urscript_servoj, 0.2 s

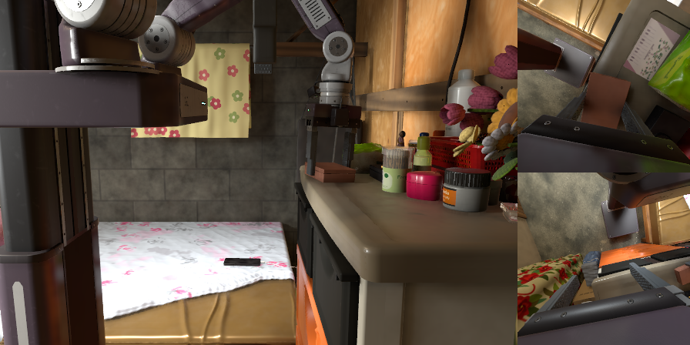R joints 21 -3 130 0 53 -21, 284 -275 1213, 0 0 -100, 0 100 0, 110. L joints -15 49 98 1 36 -62, 435 83 1019, -5 0 -100, 97 23 -5, 73. Torso joints 844. Camera 276 -770 1150, 0 99 -16, 100 0 0
servoj([0.3731, -0.0529, 2.2659, -0.0016, 0.9292, -0.3718]) # right
rq_move(0) # right
servoj([-0.2631, 0.8540, 1.7147, 0.0209, 0.6241, -1.0887]) # left
rq_move(86) # left
set_torso([0.844])

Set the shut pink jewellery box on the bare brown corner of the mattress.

servoj([0.3736, -0.0543, 2.2673, -0.0015, 0.9289, -0.3723]) # right
servoj([-0.2677, 0.7897, 1.7688, 0.0101, 0.6095, -1.0665]) # left
rq_move(95) # left
